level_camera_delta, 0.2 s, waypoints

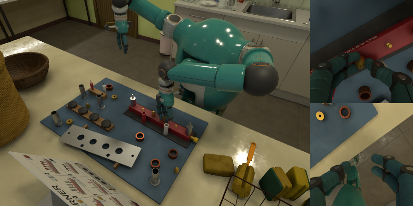R -151 471 940, 0 100 0, -38 0 92, 34, tips 0 -27 146, 12 25 147, -12 25 147. L 59 615 581, 2 100 -8, 41 -8 -91, 7, tips 0 13 145, 12 -10 146, -12 -13 146. Base. Camera 683, 2 67 74, 100 -2 0

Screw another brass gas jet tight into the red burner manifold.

R500500500500500500501t500500500i500500500m500500500 L499500500500531498493t500484493i500509496m500510497 B500500500
